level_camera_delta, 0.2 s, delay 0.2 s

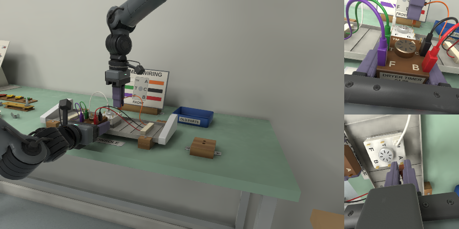R -180 233 837, 0 100 0, 25 0 97, 11. L -228 279 730, 26 7 96, 97 0 -26, 62. Base. Camera 309, 2 30 95, 100 -7 0

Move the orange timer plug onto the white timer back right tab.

R500504498500500500489 L500499500500500500490 B500500500
